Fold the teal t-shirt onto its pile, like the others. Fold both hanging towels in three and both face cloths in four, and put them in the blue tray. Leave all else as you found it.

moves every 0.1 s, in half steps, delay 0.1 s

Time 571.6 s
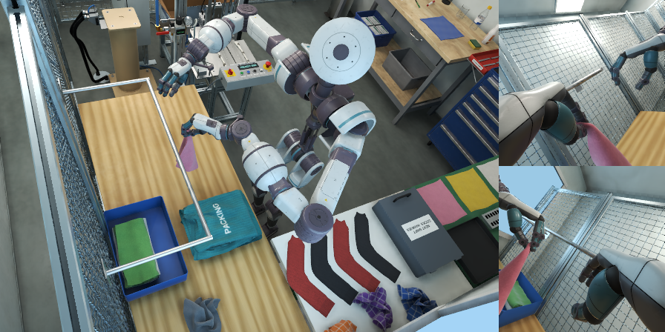C556 R462802537463574444460433438050t521523653i530593655m506593655e548792682 L488800485441580513579560490000t518451653i530436655m505444652e607776379

L500504492524492506500
L500504494524492506500
L498506494524492508500
L498504496524492508500
L498504496524492508500
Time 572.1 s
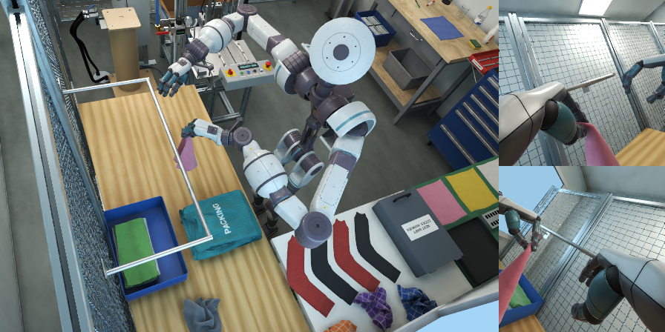C556 R462802537463574444460433438050t521523653i530593655m506593655e548792682 L487800483435572525575565509000t518451653i530436655m505444652e611789378

L500504496524492506500e514550504
L500506494524492506500
L498504494524492508500
L498508494524492508500
L496504496524492508500e508552512
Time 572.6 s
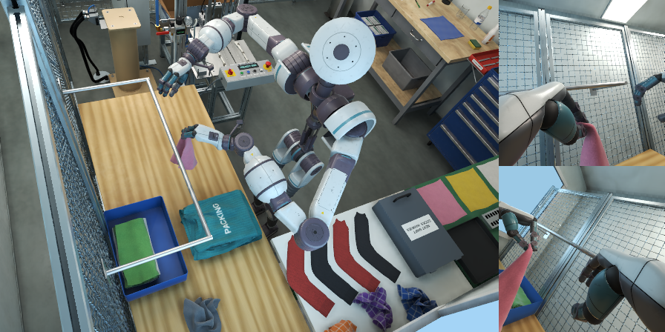C556 R462802537463574444460433438050t521523653i530593655m506593655e548791682 L487801482429561535570565529000t518451653i530436655m505443652e614803380

L496504496524492506500
L498504498524492506500
L498506498524492506500
L498504498524492508500
L498504496524492508500
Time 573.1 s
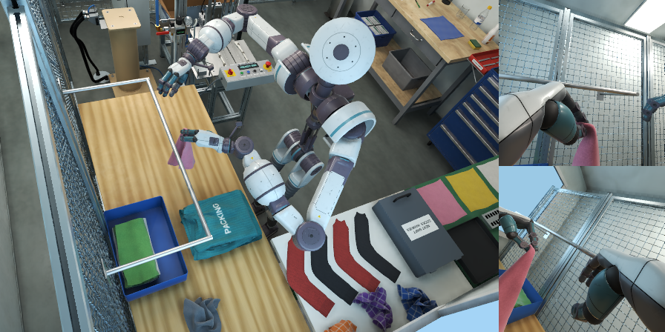C556 R462802537463574444460433438050t521523653i530593655m506593655e548792682 L486801481423548542564561547000t518451653i530436655m505444652e616817383

L498506498524492508500e506552524
L496506498524492506500
L496506498524492506500
L496506498524492506500
L496504500524492508500
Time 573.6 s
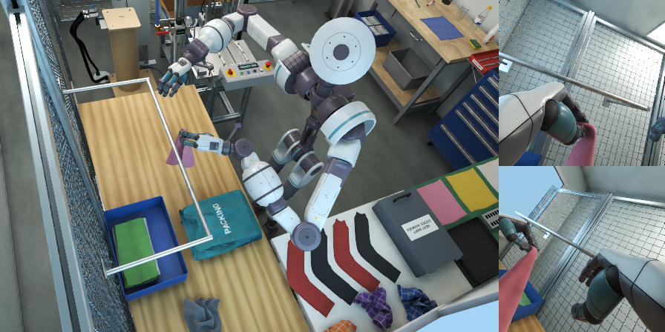C556 R462802537463574444460433438050t521523653i530593655m506593655e548791682 L485802480418533546557552564000t518451652i530436655m505443652e618830389

L496502498524490508500e500552534
L496506498522492506500
L498504500514494504500
hold
hold
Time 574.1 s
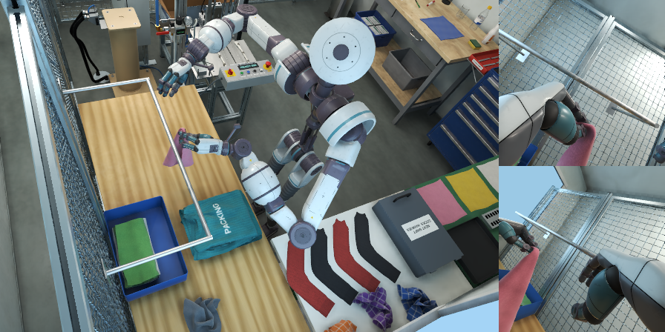C556 R462802537463574444460433438050t521523653i530593655m506593655e548792682 L484802480413521545550543575000t518451652i530436655m505443652e619842397

hold
hold
L498502498510496502500
L496504498520494506500
L494506500524492506500e500544538
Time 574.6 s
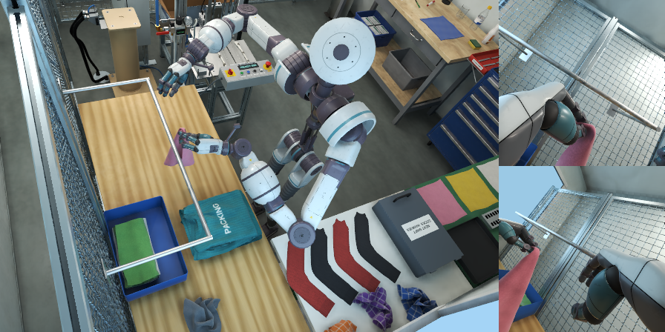C556 R462802537463574444460433438050t521523653i530593655m506593655e548792682 L484802480412518545548540578000t518451652i530436655m505443652e619844398

L494502500526492506500
L494502500526492508500
L494508500524492508500e497544544
L494504500524492506500e495538542
L494502500524492506500
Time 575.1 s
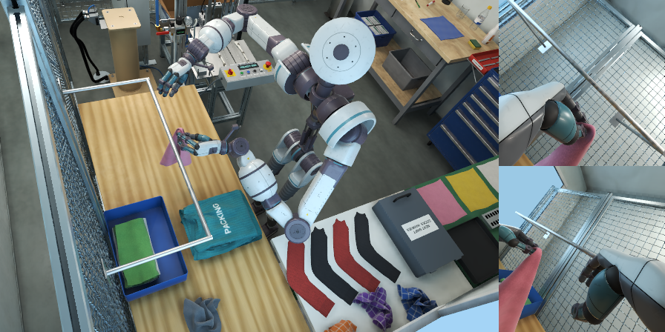C556 R462802537463574444460433438050t521523653i530593655m506593655e548792682 L482803479409503541541524588000t518451652i530436655m505443653e619855409

L494504500524492506500
L494506502524490508500e493536548
L494504502524490508500
L492502502524492506500e495546566
L494502502520494504500e501548572
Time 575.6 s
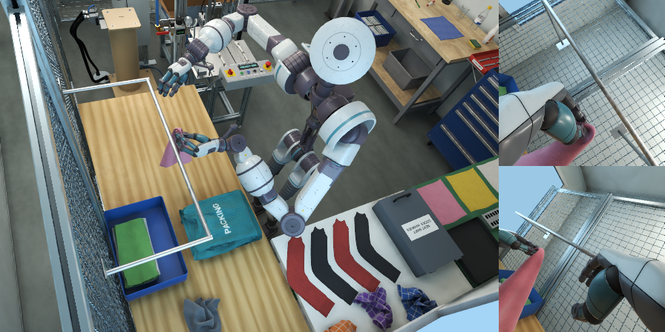C556 R462802537463574444460433438050t521523653i530593655m506593655e548791682 L481803479406489534533506594000t518450652i530436655m505443653e617864421

L496502502514494504500e503538560
hold
hold
hold
L500500500502500500500
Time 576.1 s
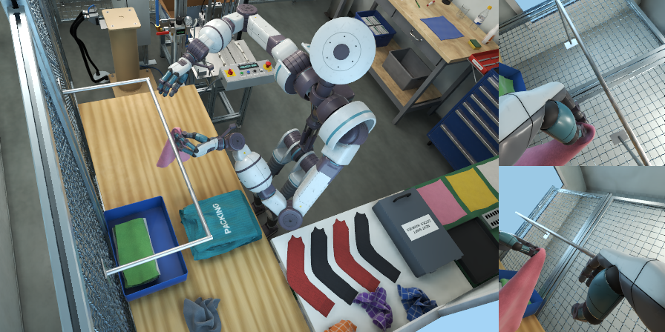C556 R462802537463574444460433438050t521523653i530593655m506593655e548791682 L480803479406484530530499595000t518450652i530436655m505443653e617871432

hold
hold
hold
hold
hold
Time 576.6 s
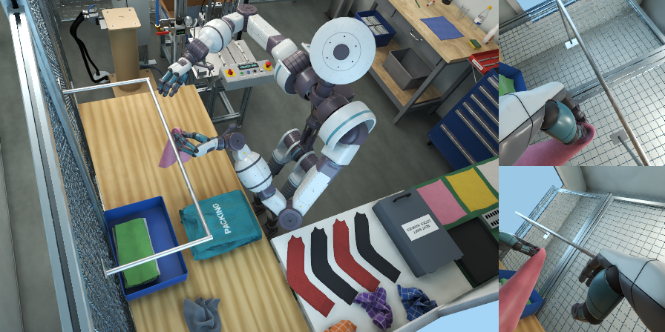C556 R462802537463574444460433438050t521523653i530593655m506593655e548791682 L480803479406484530530498595000t518450652i530436655m505443653e617872432

hold
hold
L500500500
hold
hold
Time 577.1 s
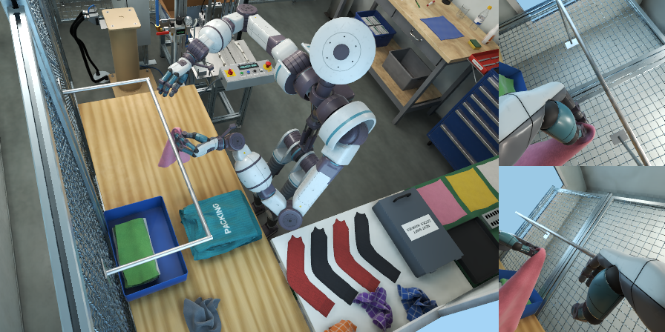C556 R462802537463574444460433438050t521523653i530593655m506593655e548791682 L480803479406484530530498595000t518450652i530436655m505443653e617872432

hold
hold
hold
hold
hold
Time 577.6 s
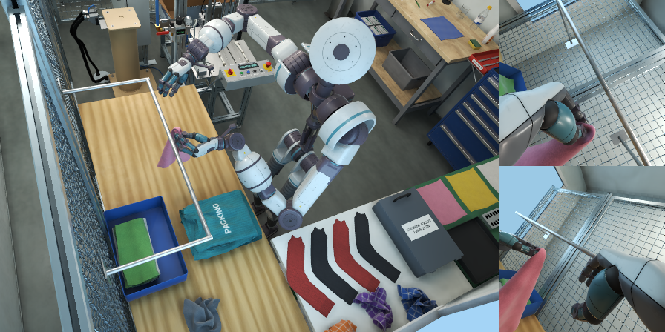C556 R462802537463574444460433438050t521523653i530593655m506593655e548791682 L480803479406484530530498595000t518450652i530436655m505443653e617872432

hold
hold
hold
hold
hold
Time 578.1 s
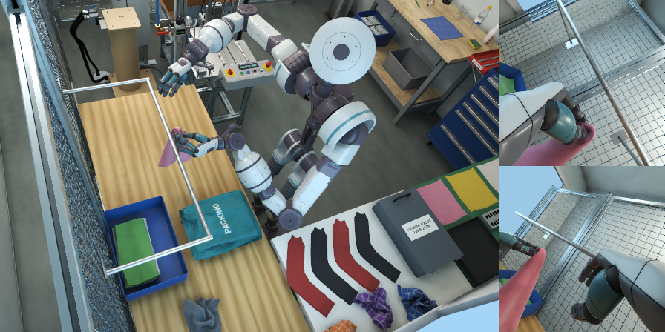C556 R462802537463574444460433438050t521523653i530593655m506593655e548791682 L480803479406484530530498595000t518450652i530436655m505443653e617872432

hold
hold
hold
hold
hold
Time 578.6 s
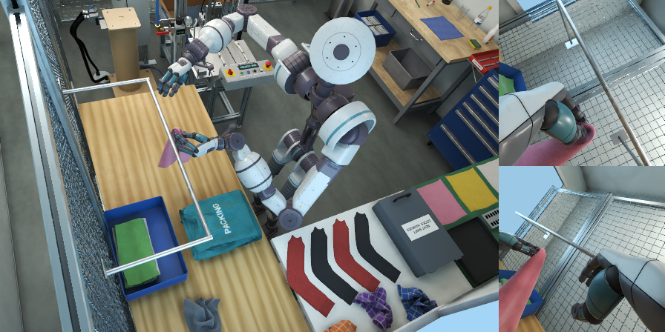C556 R462802537463574444460433438050t521523653i530593655m506593655e548791682 L480803479406484530530498595000t518450652i530436655m505443653e617872432

hold
hold
hold
hold
hold
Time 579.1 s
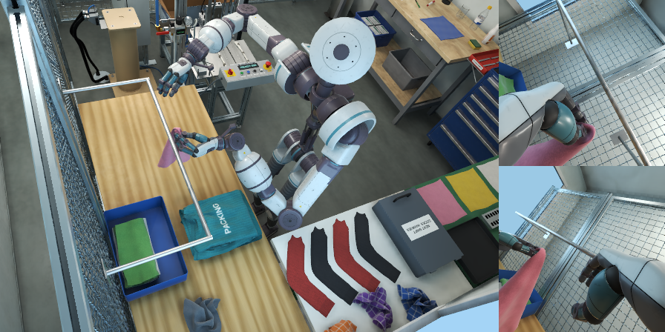C556 R462802537463574444460433438050t521523653i530593655m506593655e548791682 L480803479406484530530498595000t518450652i530436655m505443653e617872432

hold
hold
hold
hold
hold
R498514506502502498500t500503500i500498500m500498500
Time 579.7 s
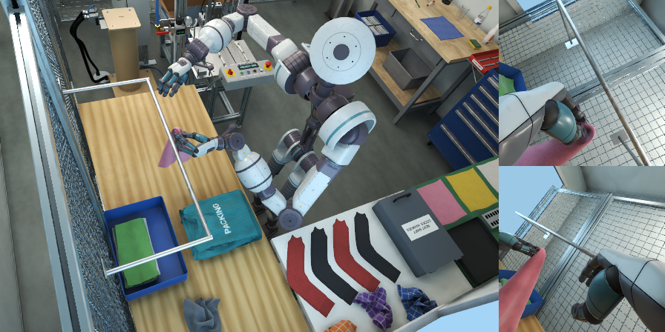C556 R462802537463574444460433438050t521523653i530593655m506593655e548791682 L480803479406484530530498595000t518450652i530436655m505443653e617872432

R494532512504506496500m500499500e506498504
R492552518506510494500t501508499i500495499m500497499e508492506
R490564524508514494500t500500501i500499500m500499500e510494506 L500500500
R490570528508516492500t500504500i500497500m500497500e512496508
R488568530510516492500t499498500i500501500m500499500e508498504
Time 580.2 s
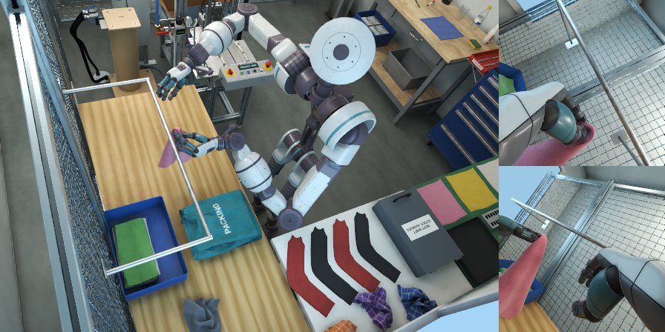C556 R460814541462578451452438438043t522527653i530590654m506591654e550791683 L480803478406484530530498595000t518450652i530436655m505443653e617872432

R488572530510514492500t500499500e506492506
R486566530510514492500i500501500e500486502
R488572532512512490500e496478502
R486566532510512490500e494478500
R484568534510514490500e490474500
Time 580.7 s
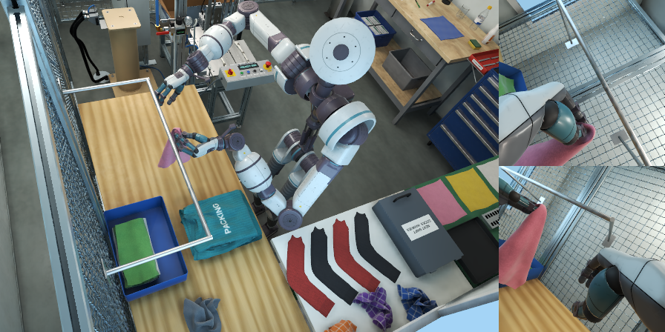C556 R456833550463585462440447440043t521526653i530590654m506590654e551788684 L480803478406484530530498595000t517450652i530436655m505443653e617872432

R484564532510512490500e486474496
R488554526510510492500e486480496
R490536520506508496500e490486496
R496522512504504496500e494490498
R500506504
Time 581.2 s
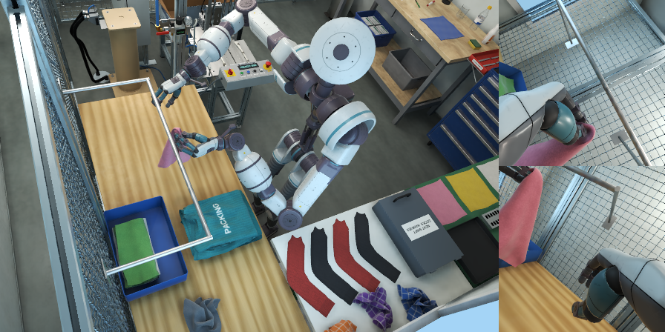C556 R453847557466590471431456443043t521526653i530590654m506590654e548783683 L480803478406484530530498595000t517450652i530436655m505443653e617872432

hold
hold
hold
hold
hold
hold
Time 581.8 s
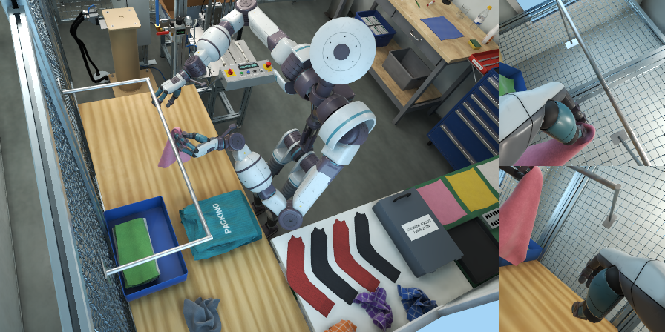C556 R453847558467590472431456442043t521526653i530590654m506590654e548782683 L480803478406484530530498595000t517450652i530436655m505443653e618872432

hold
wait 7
R498498500
R498498500502500502500
R496498500
R496496500
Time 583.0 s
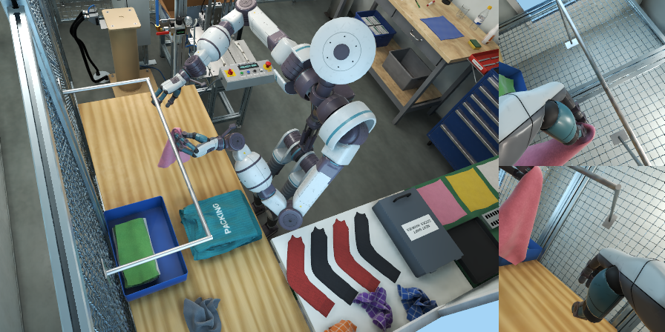C556 R453847558466590472431456442043t521526653i530590654m506590654e548782683 L480803478406484530530498595000t517450652i530436655m505443653e618872432

R496496500502500500500
R494496498504498502500
R494496498
R494494498504500502500
R492494498504500502500e490488498
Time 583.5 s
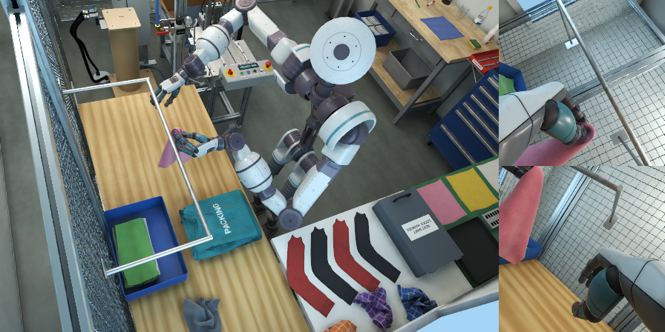C556 R451846557465590474432457441043t521526653i530590654m506590654e547781682 L480803478406484530530498595000t517450652i530436655m505443653e618872432

R492494498504498502500e488486496
R492494498504498502500e490488496
R492494496504498502500
R490490494504498502500
R490492492504498502500
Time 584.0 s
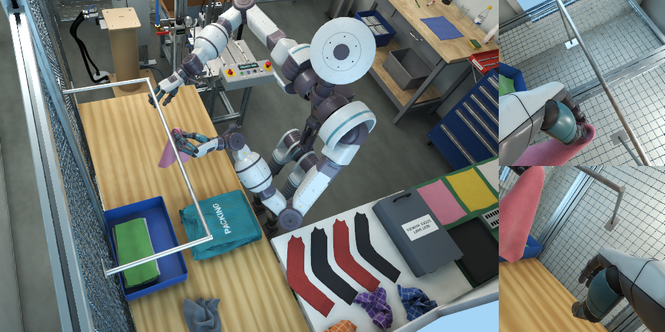C556 R449844557464590477434458438043t521526653i530590654m506590654e544778681 L480803478406484530530498595000t517450652i530436655m505443653e617872432

R490492492504498504500
R490492490504498504500
R492492490504496502500
R492492488506496502500
R490492486506496502500
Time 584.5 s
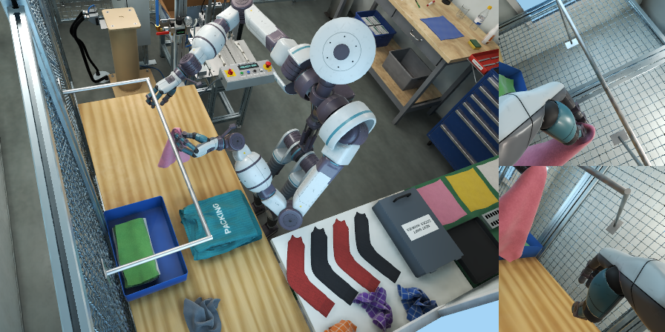C556 R447842554462590479437459435043t521526653i530590654m506590654e541777679 L480803478406484530530498595000t517450652i530436655m505443653e618872432

R490492484504498502500
R490494484504498504500
R492494482504496504500e482500486
R492494480504496502500e482500486
R492494478504496502500e482500486
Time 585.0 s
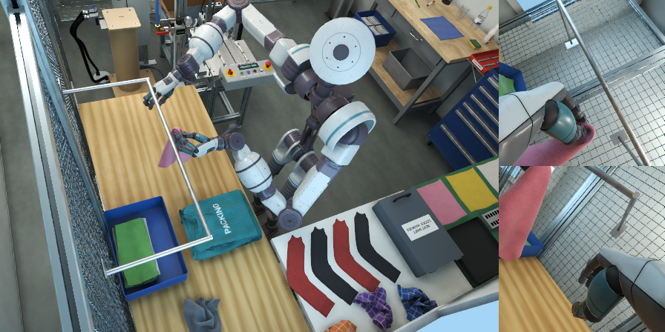C556 R444840550461590482440460431043t521526653i530590654m506590654e536775676 L480804478406484530530498595000t517450652i530436655m505443653e617872432

R490488476502494502500e484502486
R494496476502494502500e484508486
R494500476502496502500e484516486
R494496472502496502500e480516482
R494504470502496500500e478518482
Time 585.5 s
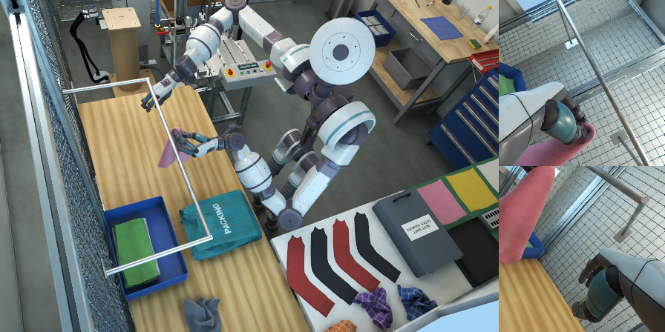C556 R442838544459590482443460428043t521526653i530590654m506590654e532776673 L480803478406484530530499595000t517450652i530436655m505443653e617872432

R494508470502496500500e478520482
R494496472500496502500e484518486
R496496474500496500500e486518486
R498502476500496500500e486520486
R498502476500496500500e488522488
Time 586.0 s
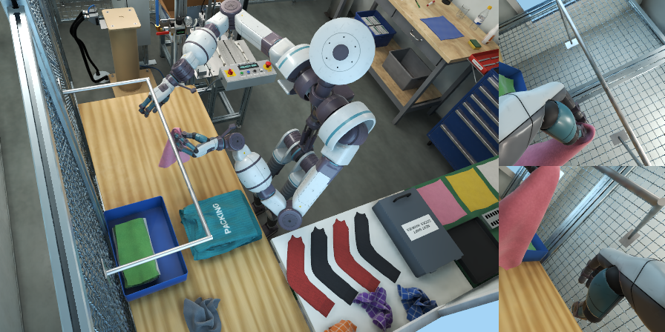C556 R441839537461590482446461425043t521526653i530590654m506590654e527781669 L480803478406484530530499595000t517450652i530436655m505443653e617872432

R498506478500496500500e490526488
R496502480e492528488
R498506480498498498500e492530488
R498508482498498498500e494530490
R496506486498498498500e496532490
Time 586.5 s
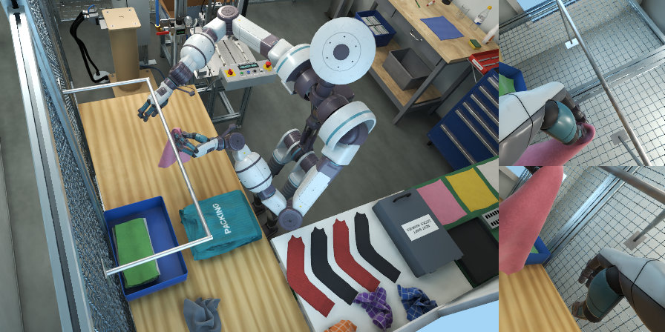C556 R441840531462590480447461424043t521526653i530590654m506590654e524788665 L480804478406484530530498595000t517450652i530436655m505443653e617872432

R496506490498498498500e498534490
R496510492498500498500e500534494
R498510494496500498500e502534494
R496510496496500498500e506536496
R496510500496500496500e508536496
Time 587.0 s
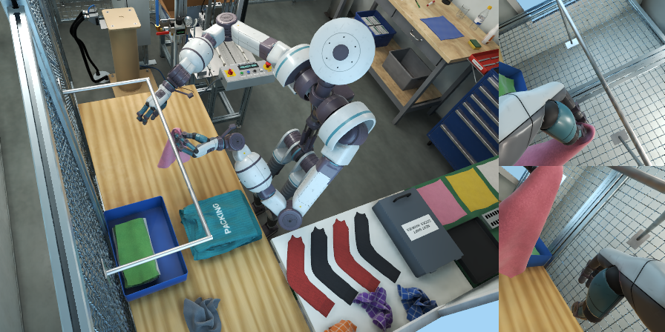C556 R440842529464591478447461425043t521526653i530590654m506590654e524797663 L480804478406484530530498595000t517450652i530436655m505443653e617872432

R496512504498502496500e510538496
R496516510498504496500e512538498
R494514512e514536500
R494516516498502498500e516536500
R494512518496504496500e520536502
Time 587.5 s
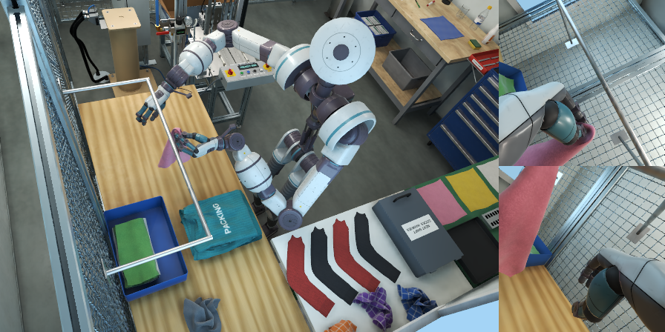C556 R439846531467591476445461427043t521526653i530590654m506590654e527806663 L480803478406484530530498595000t517450652i530436655m505443653e617872432

R494516522496504496500e522536504
R494518528498504496500e522534504
R494520530498506496500e524532506
R492516532498506496500e524530506
R494518536498506496500e526530506
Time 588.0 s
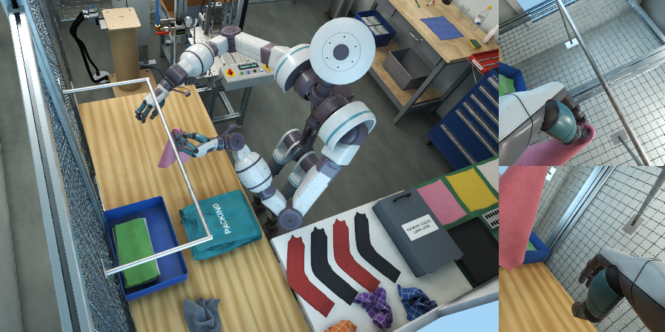C556 R437850537469592475440461430043t521526653i530590654m506590654e532815664 L480803478406484530530498595000t517450652i530436655m505443653e617872432

R496520538498506496500e528530506
R494518540500506496500e530526510
R493516542500506496500e528524508
R495520544500508496500e530524508
R495520546500508498500e532522510
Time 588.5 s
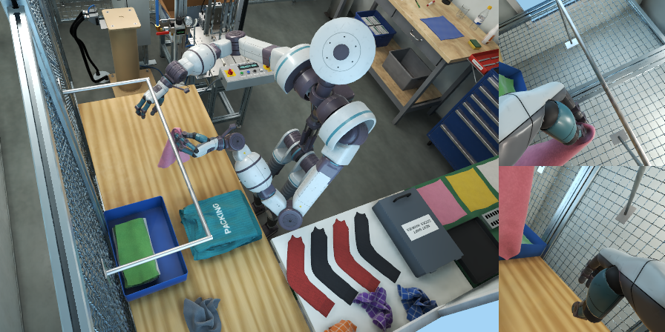C556 R436855548472593475435462434043t521526653i530590654m506590654e540822666 L480803478406484530530498595000t517450652i530436655m505443653e617872432

R497516548500506498500e532520510
R499520548500506496500e532520510
R497516548500508496500e530516510
R497514548502508498500e528512510
R499516548502506498500e528510510
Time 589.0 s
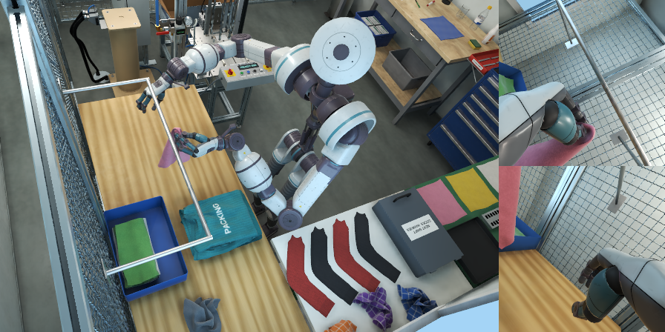C556 R435860561473593476430464439043t521526653i530590654m506590654e548827669 L480803479406484530530499595000t517450652i530436655m505443653e617872432

R501516548502506496500e528510510
R501514548502506496500e528510510
R501512546502506498500e526508510
R501510542500506498500e526506510
R502510540500506498500e522504508
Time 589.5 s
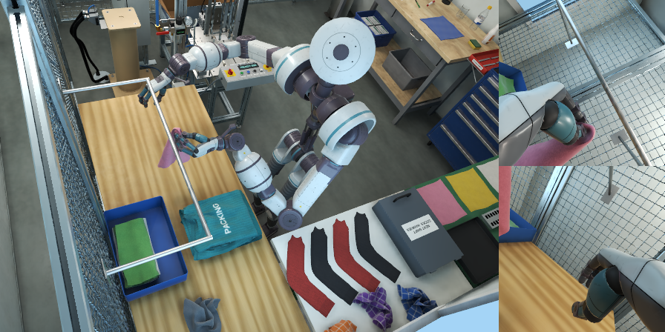C556 R435863574473594479426466442043t521526653i530590654m506590654e556830672 L480803478406484530530498595000t517450652i530436655m505443653e617872432

R502510540502504498500e522504508
R504510538504504498500
R502506534502504500500
R502506532502504500500
R504508528502504498500
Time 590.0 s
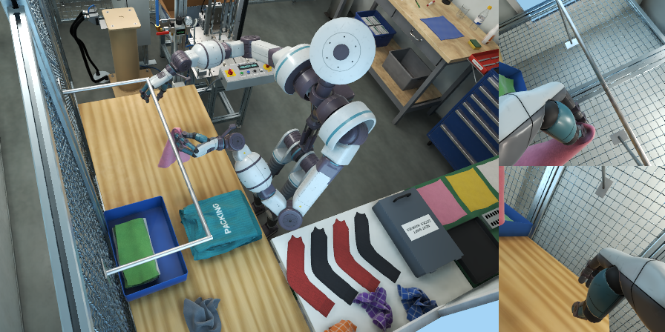C556 R436866584474595481423467445043t521526653i530590654m506590654e562831674 L480803478406484530530498595000t517450652i530436655m505443653e617872432

R504506524
R502504522500502498500
R502502518
R502502514502502500500
R502502510
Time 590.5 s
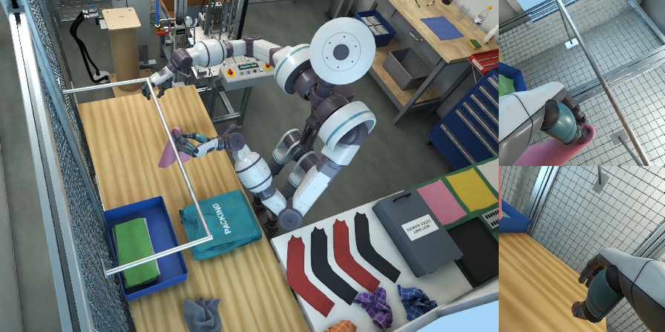C556 R437867590475595482422469446043t521526653i530590654m506590654e565830676 L480803478406484530530498595000t517450652i530436655m505443653e617872432

R502502506500502500500
hold
hold
hold
L498502500494500500500
L496504498488498500500
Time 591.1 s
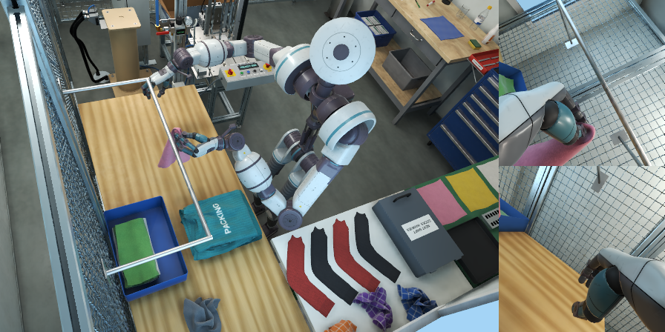C556 R437867591474595483421469447043t521526653i530590654m506590654e566831676 L480803479406484530530499595000t517450652i530436655m505443653e617872432

R500500500 L494506496482496502500
L494508496476496502500
L494510496472496502500
L494510496472496502500
L494512496474498502500e504486474
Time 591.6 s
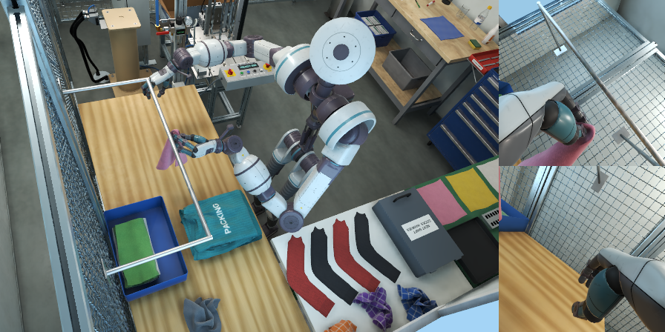C556 R437867591474595483421469447043t521526653i530590654m506590654e566831676 L478806478405489529527519595000t518450652i530436655m505443653e618870429

L494512498474498502500e502486474
L494514498472496502500e502486478
L494512498472496504500e502488480
L494510498474498504500e504486480
L494516500474498502500e504488482
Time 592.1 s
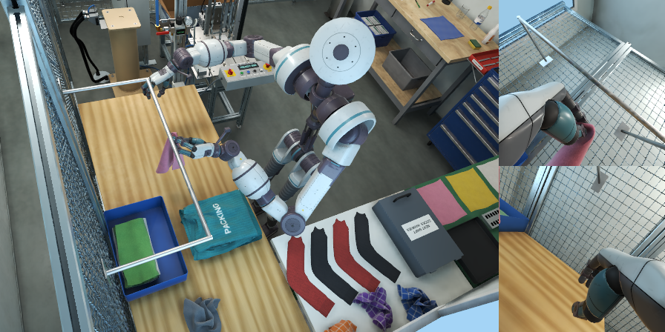C556 R437867591474595483421469447043t521526653i530590654m506590654e566831676 L476809477404494528523542588000t518451652i530436655m505443653e619867423

L496514500472496502500e502488482
L496516500472496502500e504488482
L498514500474496502500e504486480
L498512498474498502500
L498520500472500500500
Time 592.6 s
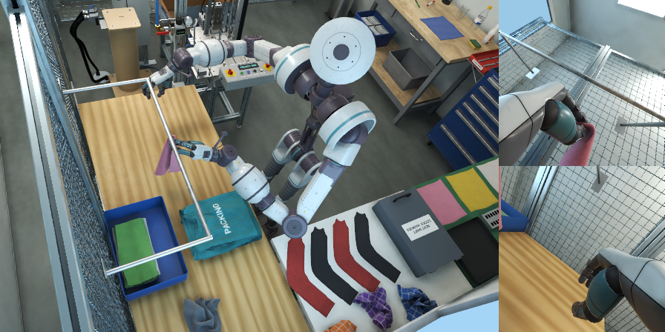C556 R437867591474595482421469447043t521526653i530590654m506590654e566831676 L475812477403500525519563575000t518451652i530436655m505443653e620863418

L498520502472500500500
L498518502472500502500
L496520504472500502500
L496522506472500500500e500482478
L498522508474502500500e500480478
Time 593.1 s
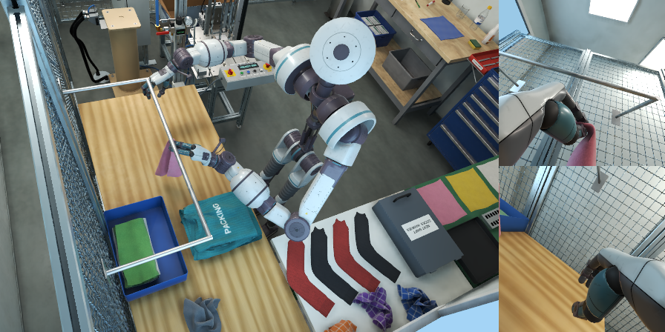C556 R437867591474595483421469447043t521526653i530590654m506590654e566831676 L474818478403505523518580557000t518451652i530436655m505443653e621860413

L498524508474502500500e500484480
L498522508472500500500e500486484
L498524510472500500500e498486484
L498522510472500500500
L498528512472502500500
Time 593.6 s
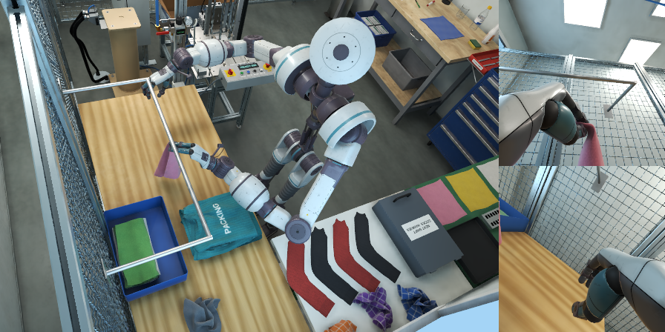C556 R437867591474595483421469447043t521526653i530590654m506590654e566831676 L474824480403511521518592535000t518451652i530436655m505443653e621856408

L498526512472502500500
L498530518472502498500
L500536526474504498500
L500538534474504498500e490490496
L500540538474504498500e488490498
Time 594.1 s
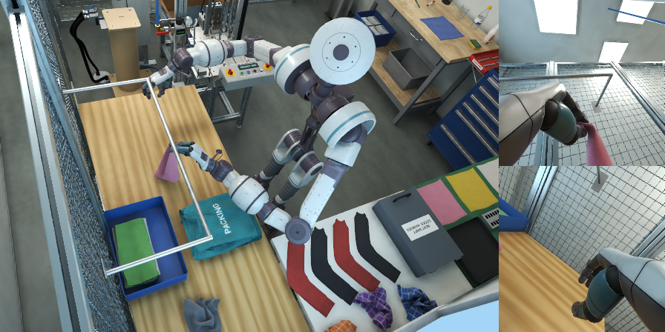C556 R437867591474595483421469447043t521526653i530590654m506590654e566831676 L473833485403517519519598511000t518451652i530436655m505443653e620853406

L502538540476504498500e488494502
L503542542476504496500
L503538542476504496500
L502536540476504498500
L501538542476506498500i498526488
